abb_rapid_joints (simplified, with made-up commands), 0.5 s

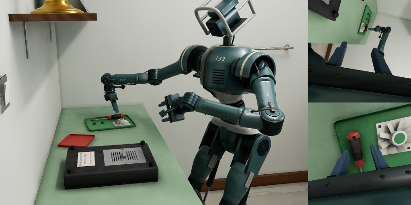R joints 26 63 -4 45 -130 102 153, 309 -687 69, -24 6 -97, 19 98 1, 48. L joints 51 50 -58 114 -69 48 41, 406 31 241, 0 -91 -42, -1 -42 91, 56. Torso joints 414. Base. Camera 1179 1267 659, -49 -83 -25, -86 51 -1
T_ROB_R: MoveAbsJ [25.8,62.6,-3.7,45.1,-130.3,101.8,153.2], v10, fine, tool0;
T_ROB_R: g_MoveTo 48.4;
T_ROB_L: MoveAbsJ [51.3,49.7,-58.2,114.2,-68.6,48.2,41.2], v10, fine, tool0;
T_ROB_L: g_MoveTo 56.2;
Set_torso [414.1];
Set_base [0.0,0.0,0.0];

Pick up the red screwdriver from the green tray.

T_ROB_R: MoveAbsJ [34.0,58.6,-9.3,30.2,-134.8,93.8,147.9], v150, fine, tool0;
